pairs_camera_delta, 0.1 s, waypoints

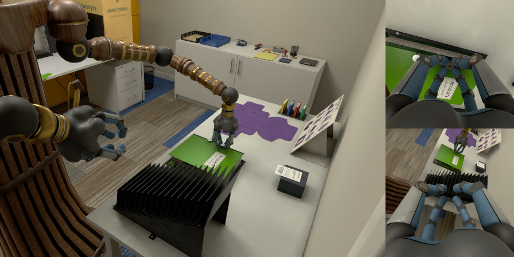R -212 34 732, 37 18 91, 65 65 -39, 28, tips 0 -23 178, 24 1 179, 0 24 179, -23 0 179. L 160 84 1431, -6 85 53, 88 -20 42, 19, tips 0 19 179, 19 1 178, 1 -19 178, -19 -1 178. Base. Camera 896, 6 -85 -53

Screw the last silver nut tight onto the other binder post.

R: position x=-1 y=+0 z=+0 rotation rx=+0.4 ry=+0.0 rz=-0.1 grip=-1 thumb thumb_x=+0 thumb_y=+0 thumb_z=+0 index index_x=+0 index_y=+0 index_z=+0 middle middle_x=+0 middle_y=+0 middle_z=+1 ring ring_x=+0 ring_y=+0 ring_z=+0 | L: position x=+0 y=-1 z=-1 rotation rx=-1.3 ry=+19.5 rz=+12.2 grip=-15 thumb thumb_x=+0 thumb_y=-8 thumb_z=-4 index index_x=-12 index_y=+1 index_z=-7 middle middle_x=+1 middle_y=+11 middle_z=-6 ring ring_x=+11 ring_y=-1 ring_z=-6 | base forward=+0 left=+0 turn_left=+0.0
